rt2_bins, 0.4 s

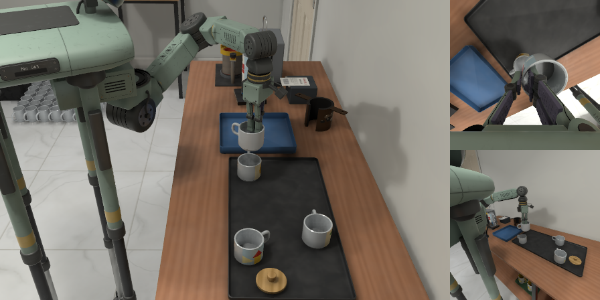R 545 -192 1002, 1 0 -100, -86 -51 0, 11. Base. Camera -27 -1161 1674, 36 74 -56, 90 -43 1

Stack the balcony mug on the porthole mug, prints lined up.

0 144 183 137 128 128 187 255 128 128 128
